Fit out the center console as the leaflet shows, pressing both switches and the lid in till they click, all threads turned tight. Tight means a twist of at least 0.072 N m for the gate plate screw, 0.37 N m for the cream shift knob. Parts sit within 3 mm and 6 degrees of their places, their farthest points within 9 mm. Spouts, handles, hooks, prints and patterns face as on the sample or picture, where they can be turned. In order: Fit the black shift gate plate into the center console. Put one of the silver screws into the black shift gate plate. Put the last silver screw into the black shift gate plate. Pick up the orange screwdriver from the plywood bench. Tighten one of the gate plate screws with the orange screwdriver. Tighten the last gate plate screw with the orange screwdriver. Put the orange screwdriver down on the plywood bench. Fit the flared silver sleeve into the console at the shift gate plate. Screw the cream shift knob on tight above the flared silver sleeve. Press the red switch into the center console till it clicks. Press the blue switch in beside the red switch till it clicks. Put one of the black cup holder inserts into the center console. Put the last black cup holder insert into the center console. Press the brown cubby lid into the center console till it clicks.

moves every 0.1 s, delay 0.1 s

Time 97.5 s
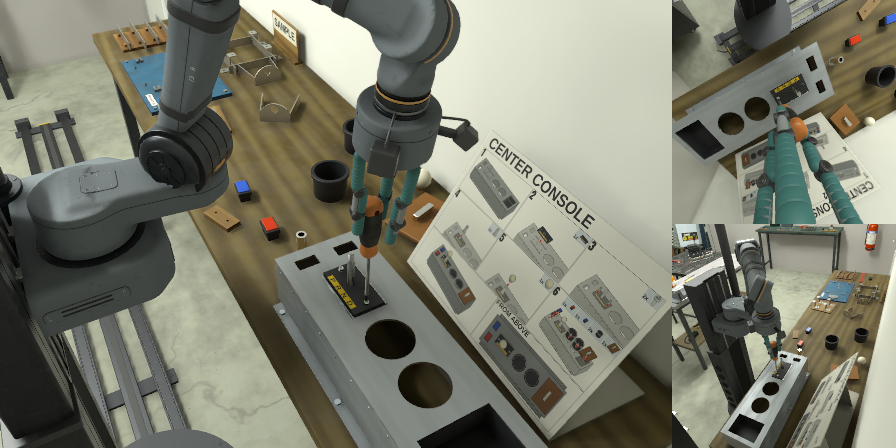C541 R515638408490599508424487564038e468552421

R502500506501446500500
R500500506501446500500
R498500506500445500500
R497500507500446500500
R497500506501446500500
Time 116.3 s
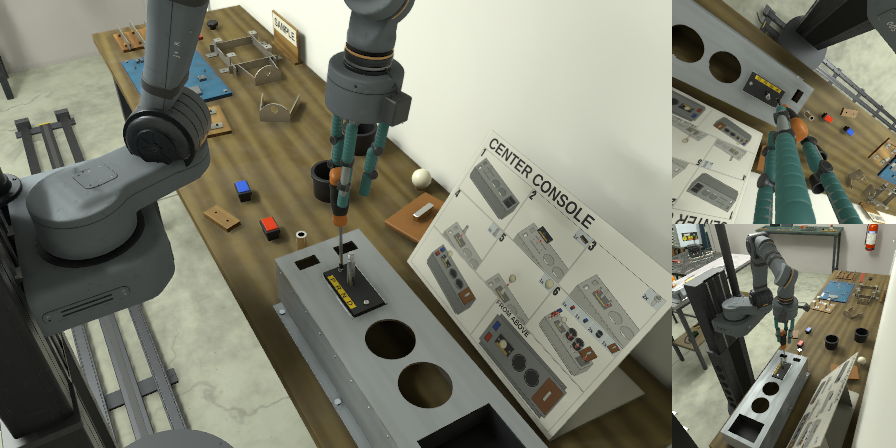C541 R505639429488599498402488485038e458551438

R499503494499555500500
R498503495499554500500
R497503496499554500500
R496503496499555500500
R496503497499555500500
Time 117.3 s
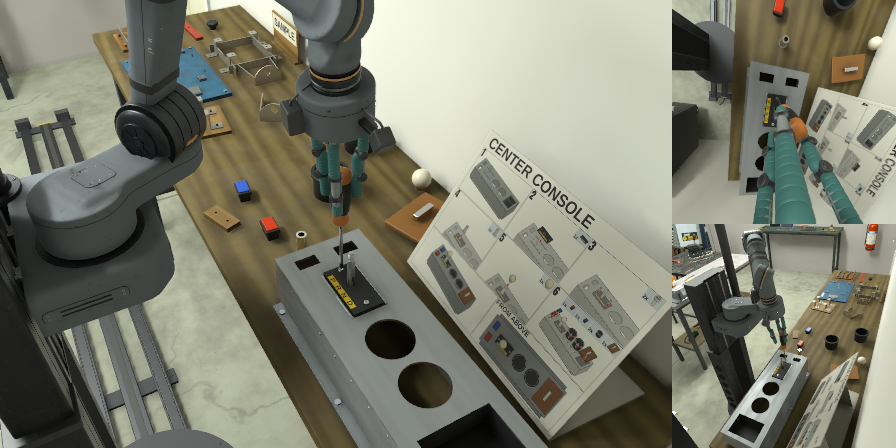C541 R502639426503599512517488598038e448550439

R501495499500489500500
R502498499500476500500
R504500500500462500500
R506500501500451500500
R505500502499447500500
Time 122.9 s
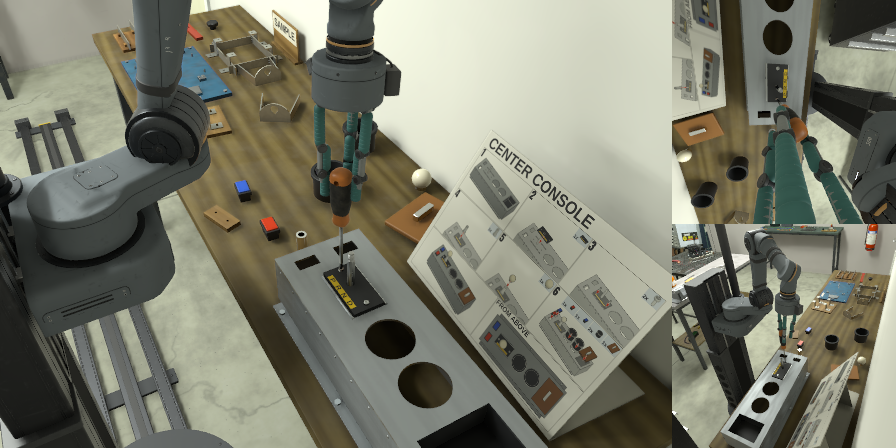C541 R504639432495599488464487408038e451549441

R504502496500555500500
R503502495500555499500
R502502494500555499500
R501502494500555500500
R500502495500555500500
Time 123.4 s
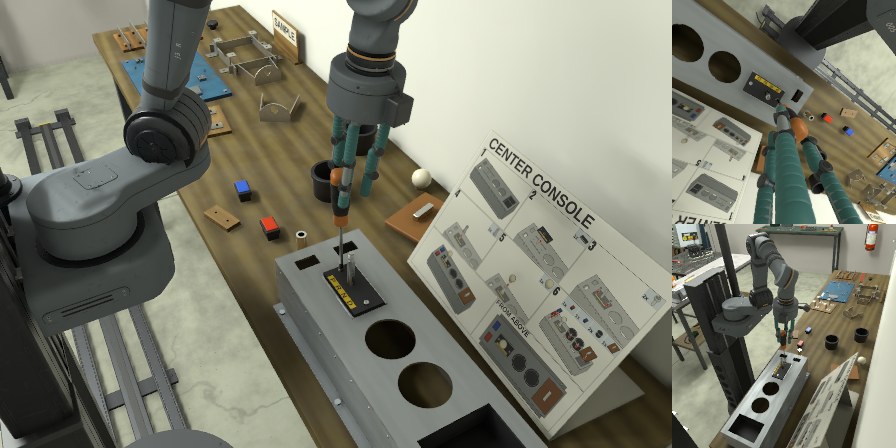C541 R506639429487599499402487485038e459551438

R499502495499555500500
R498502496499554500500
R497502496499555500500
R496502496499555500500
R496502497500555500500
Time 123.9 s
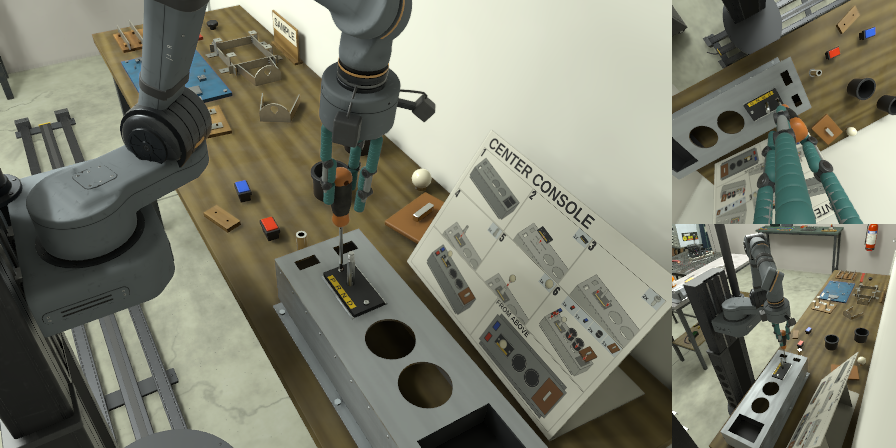C541 R505640427492599511437487577038e456551436

R496502499499553501500
R497502500499544501500
R497501500499532501500
R499498500500517500500
R500495500500503500500
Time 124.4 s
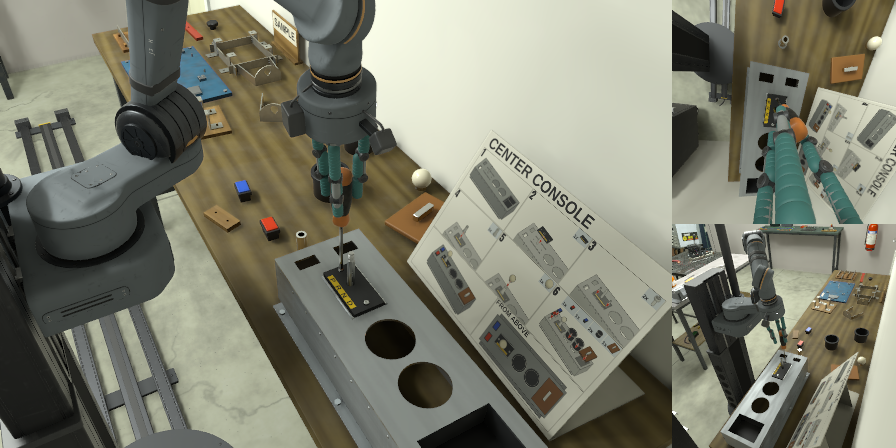C541 R502640426503599513517487598038e449550439

R502495499500489500500
R503498499500476500500
R504500501500462500500
R505500502500452500500
R505500502500447500500
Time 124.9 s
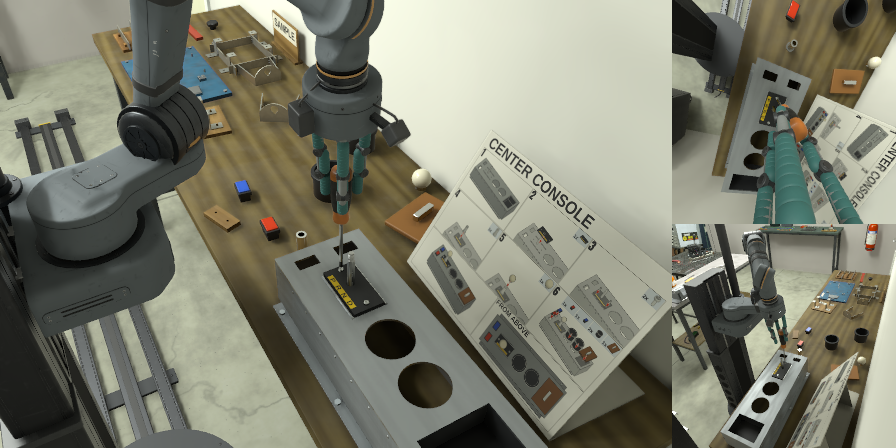C541 R503638426500599513496487599038e451550437

R505500503500446499500
R504500504501446499500
R503499505501445500500
R502500505500445500500
R500500506500446499500e500501509
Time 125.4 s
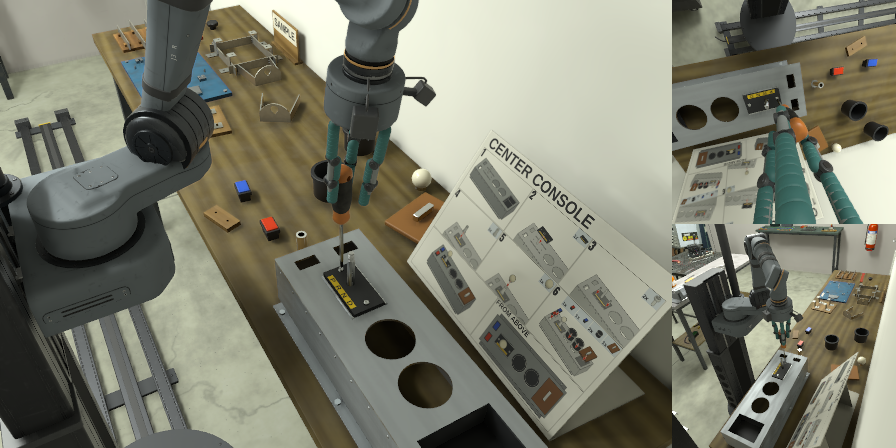C541 R506638428488599505409487539038e459551436

R499500506501446499500
R497499506500446500500
R497500504500446500500
R497500503501446500500
R496500503501446500500
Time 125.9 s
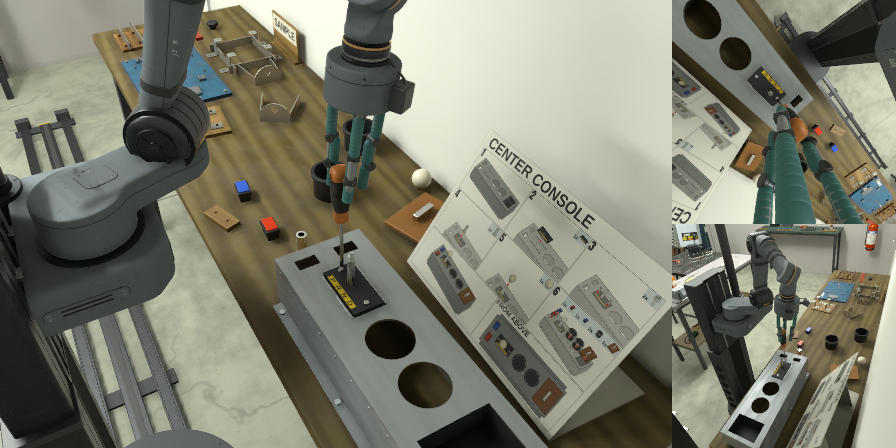C541 R505638431490599493420488441038e455550440

R495499503500446500500
R494499502500446500500
R494500500500446500500
R494500498500446500500
R495500498500446501500
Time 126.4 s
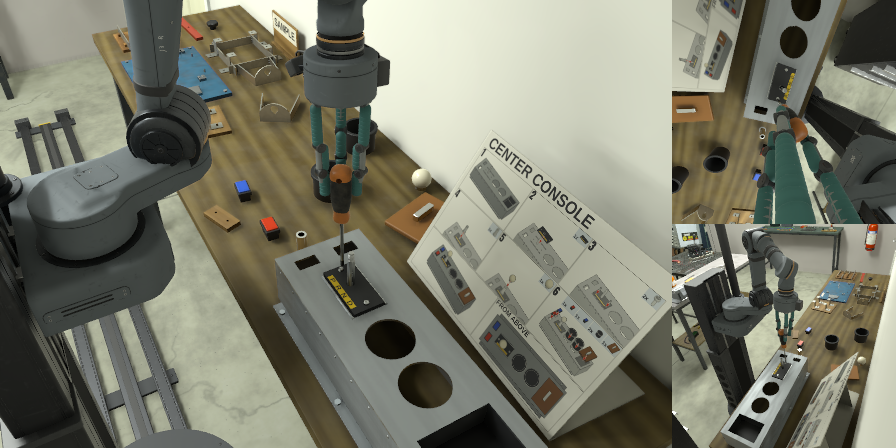C541 R503638432500599488500488401038e445548441

R495500497500446501500
R496500496500446500500
R497499495500446500500e487501491
R498499494499448500500
R499500495499457500500
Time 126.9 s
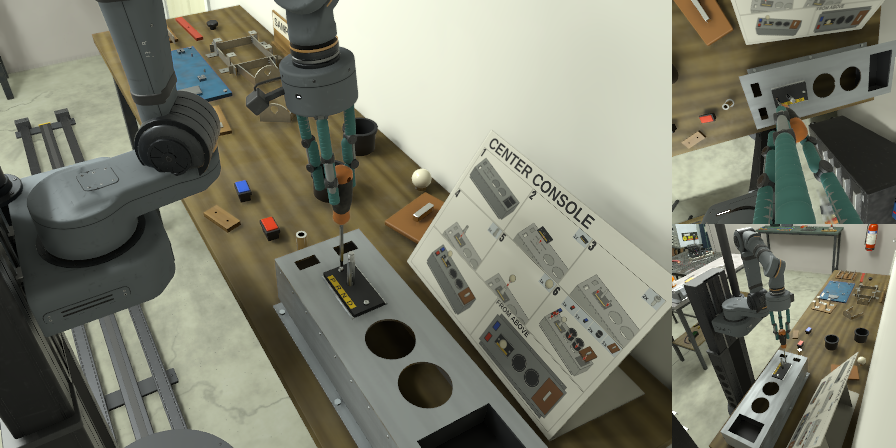C541 R500638430511599495590488459038e435549436

R500500497500469500500
R500500499500484500500
R500500499500495500500
hold
hold
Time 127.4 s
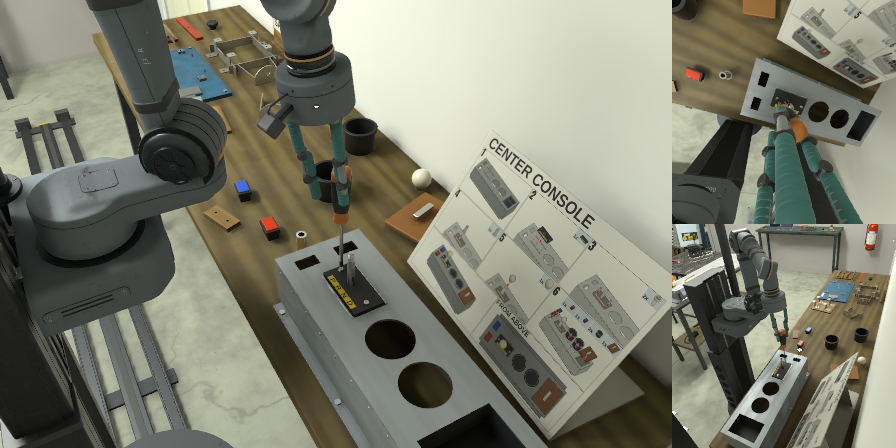C541 R500638428513599501599487506038e434549432

hold
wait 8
R500501500
R501503500
R501505500
R500505500500502500500
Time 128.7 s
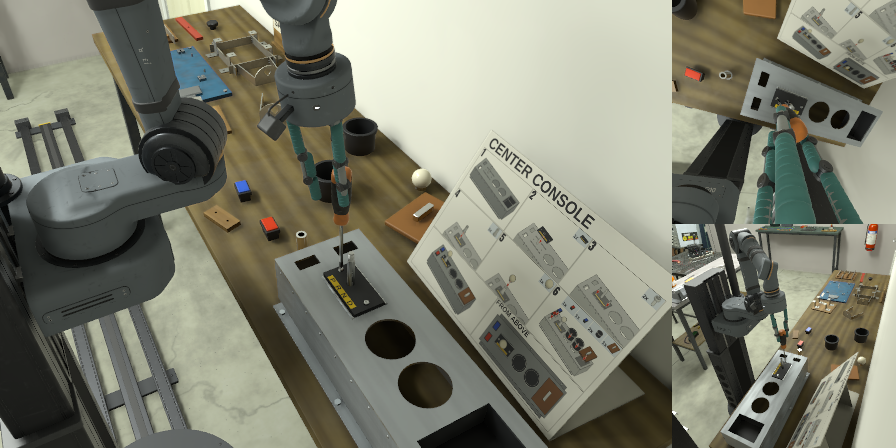C541 R500639428513599501599487505038e434549432

R500503501500511500500
R500502503500523500500
R501502505500538500500
R501502506500550500500
R502502505500554500500
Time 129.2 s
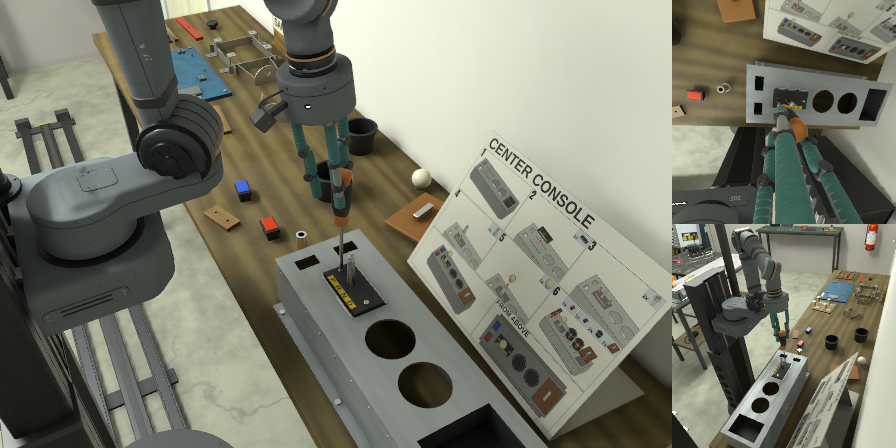C541 R500640429512599496595487472038e435549435

R503502505500555500500
R504502503501555500500
R505502502501555499500
R505502501500555499500
R505502501500556499500
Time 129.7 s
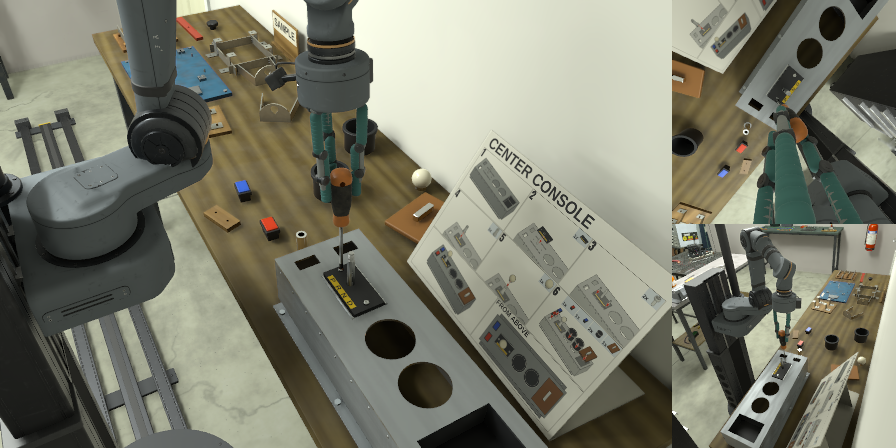C541 R502640432503599487525487404038e444548441

R505502499500555499500
R505502498500555499500
R505502497500555499500
R504502496500556499500
R503502495500555499500
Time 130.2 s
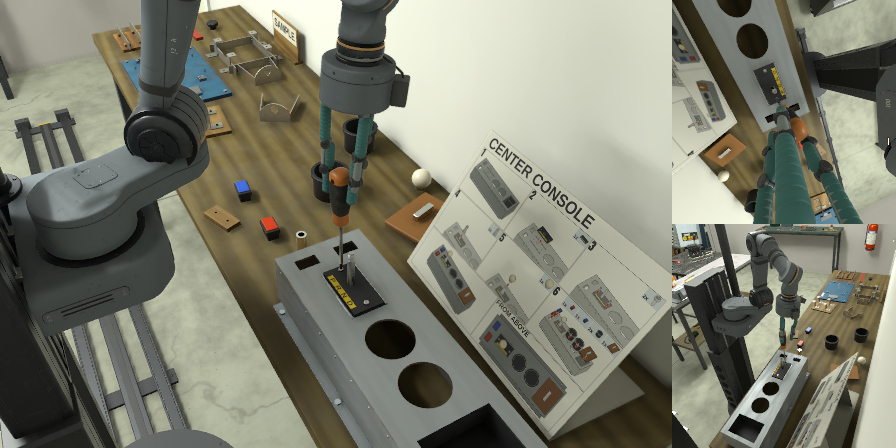C541 R505640431490599491430486430038e455550441

R503502495500555499500
R502502495499556499500
R501502495499555500500
R499502495499555499500
R498502495499555499500
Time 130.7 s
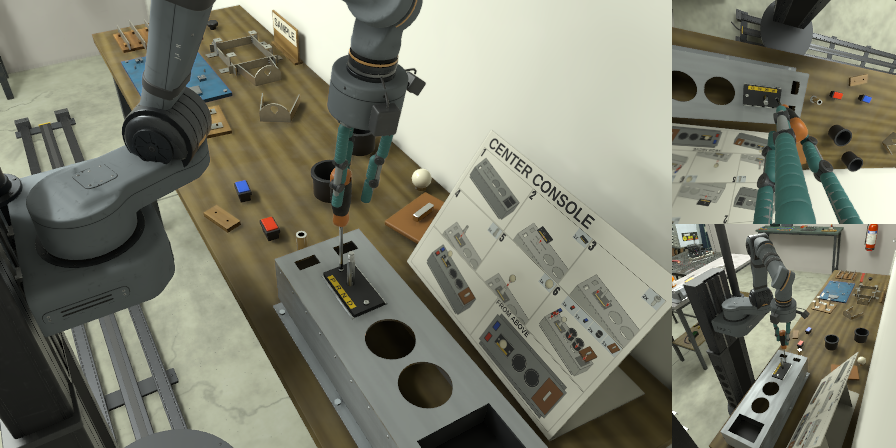C541 R506640429487599503404486525038e460551437

R497502495499555500500
R497502496499555500500
R496502497499555500500
R496502498499553500500
R497502499499543500500
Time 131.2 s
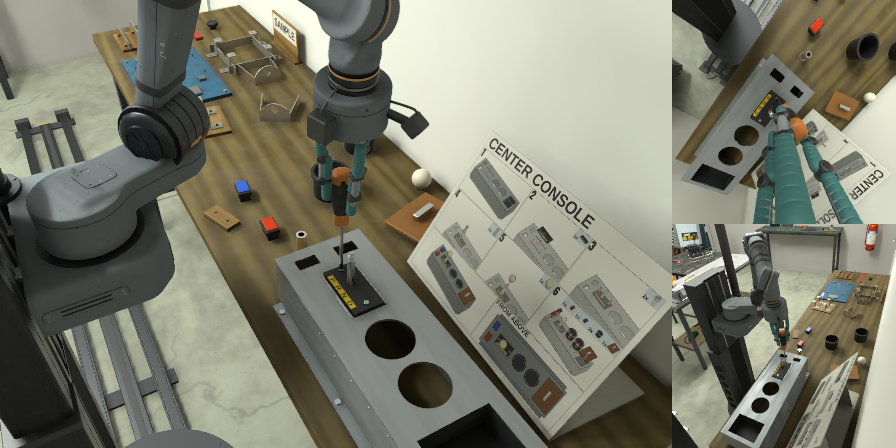C541 R504640426496599512474487596038e453550437

R498501499500532501500
R499498499500517501500
R500495500500504500500
R501495500499490500500
R502497500500476500500
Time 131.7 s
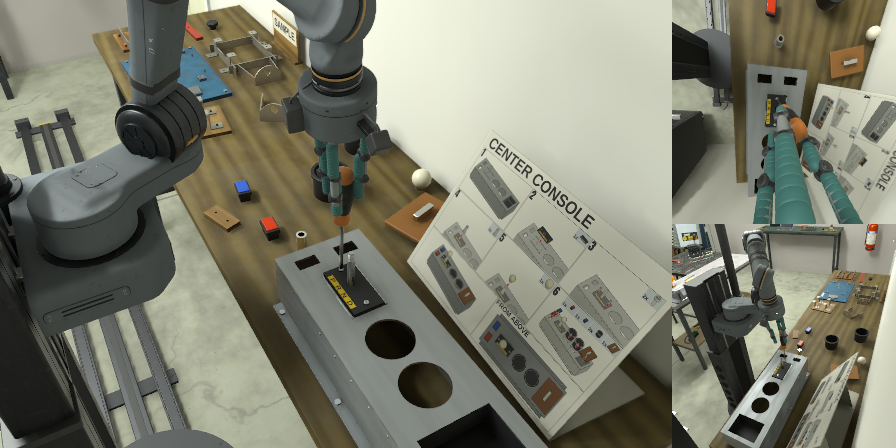C541 R503639426502599513521487597038e449550439

R504500501500462500500
R506501501500451500500
R505500503500447500500
R504500504501446500500
R503500504501446500500
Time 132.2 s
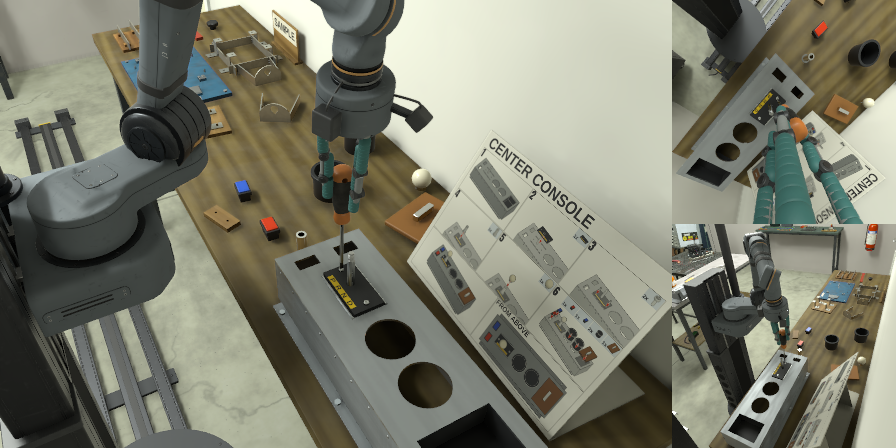C541 R505638427493599510449488585038e455551436

R503500505501446500500e507503505
R501500506501446500500
R500500506500446500500
R499499505500446499500
R498500505501445500500
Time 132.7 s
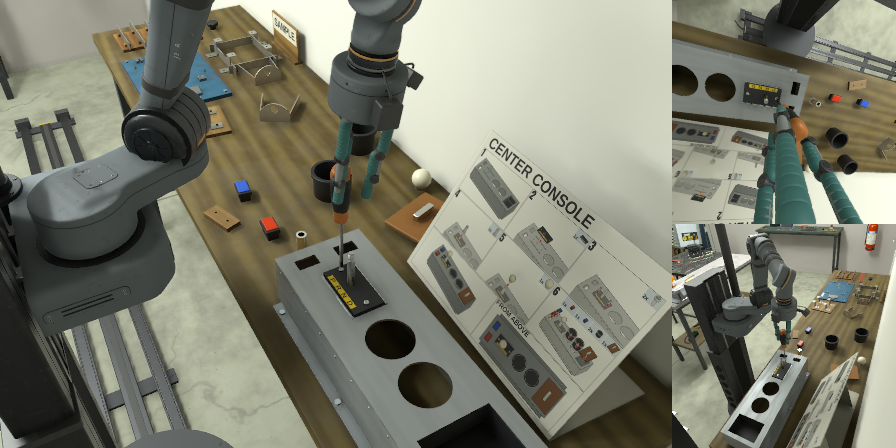C541 R506638430487599499401487500038e459551439

R496500505501446500500
R496500504500446500500
R495499503500446500500
R495499502500445501500
R494500500500446501500
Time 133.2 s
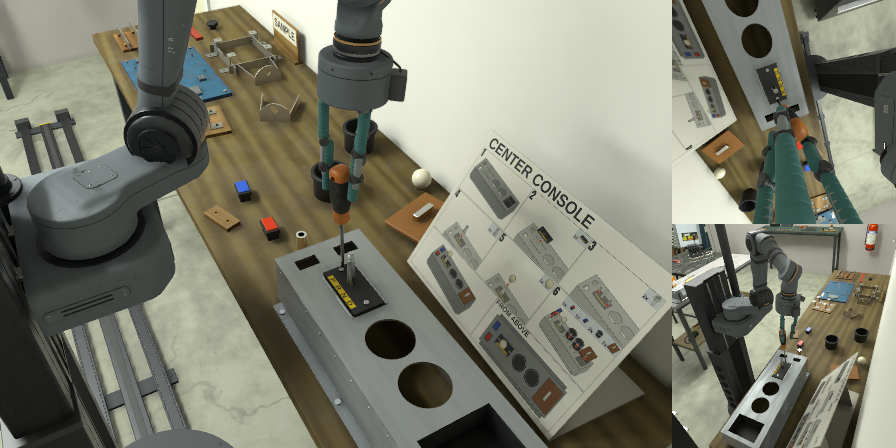C541 R504638432494599488450487414038e451549442

R494500499500446501500
R494500499501446501500
R495499498500446501500
R496499496500446500500e482500494
R497500495500445500500e485501493
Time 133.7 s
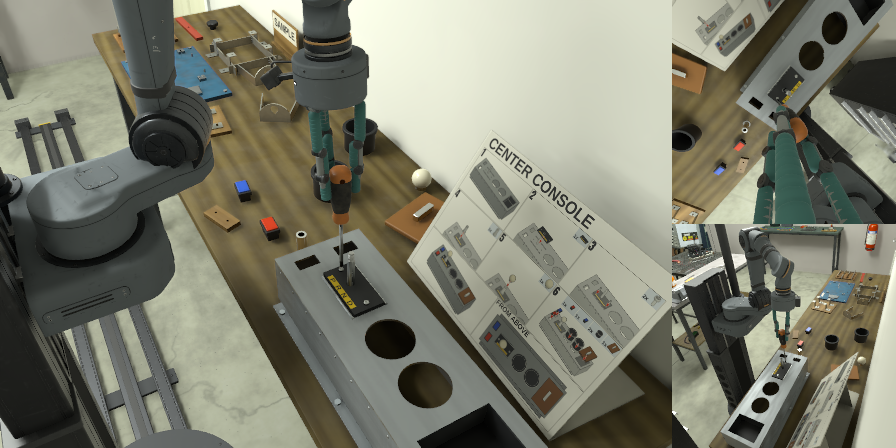C541 R501638431506599489548487413038e440548439

R498500495500446501500
R499500495500447501500
R500500495500456500500
R500500496500469500500
R499499498499484500500
